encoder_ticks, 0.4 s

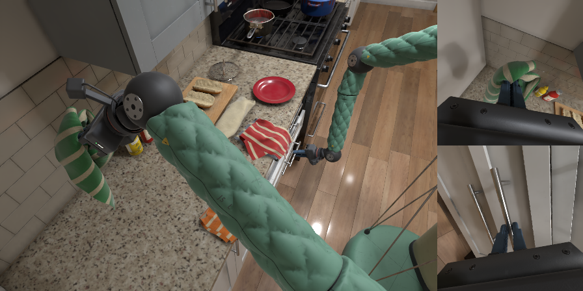R joints 37 46 -120 74 -35 -71 66, 529 -526 39, 83 -36 -43, 40 -17 90, 12. L joints 84 30 -60 75 47 -64 33, 1114 176 982, 84 -14 -53, -16 -99 0, 4. Torso joints 865. Base. Camera 796 518 1366, 11 -64 -76, -99 -7 -8
2464,2572,683,2892,1653,1237,2800,12,3002,2388,1367,2907,2580,1323,2421,4,865,0,0,2048

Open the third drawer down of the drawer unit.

2433,2579,689,2933,1641,1197,2789,0,3001,2386,1366,2902,2581,1325,2418,1,865,0,0,2048
